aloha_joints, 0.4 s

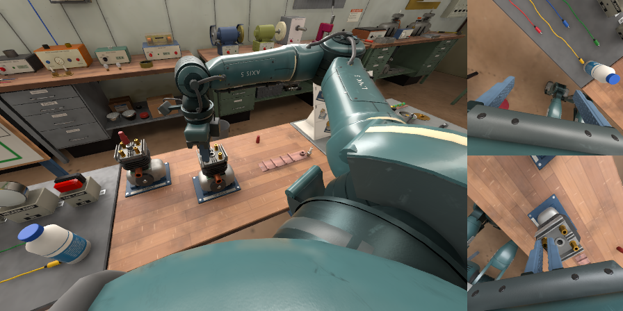R joints 107 53 -101 120 -79 88 -162, 385 -198 180, -1 0 -100, 74 -67 0, 10. L joints 122 76 -103 106 -77 105 -137, 391 391 259, -1 0 -100, 21 -98 0, 110. Torso joints 262. Base. Head -40 45. Camera 92 -52 497, 54 -46 -71, -64 -77 0
[2.121, 1.319, -1.802, 1.851, -1.350, 1.829, -2.387, 1.00, 1.870, 0.917, -1.758, 2.088, -1.382, 1.531, -2.827, 0.09, 0.262, 0.000, 0.000, 0.000, -0.700, 0.785]

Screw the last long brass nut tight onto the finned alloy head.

[2.122, 1.319, -1.802, 1.852, -1.350, 1.829, -2.387, 1.00, 1.874, 0.918, -1.760, 2.088, -1.379, 1.530, -2.558, 0.07, 0.262, 0.000, 0.000, 0.000, -0.699, 0.785]
